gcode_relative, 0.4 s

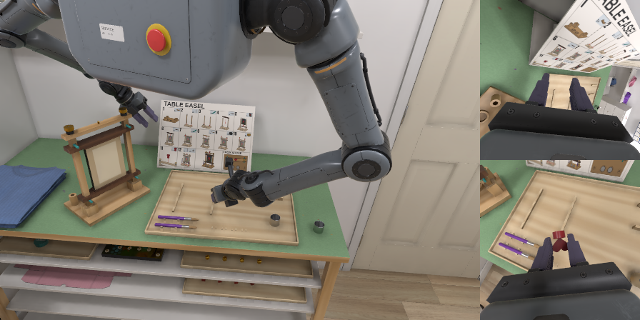R 253 5 914, 45 54 -71, 77 -63 0, 30. L 425 415 1034, 45 -38 -81, 31 -79 54, 41. Base. Camera -519 -383 1593, 79 33 -52, 41 -91 5

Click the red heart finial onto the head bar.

T1 G91 G1 X0.0 Y0.0 Z0.0 A0.0 B0.0 C0.0 S0.2
M100 (base) -36.3 96.4 -3.9
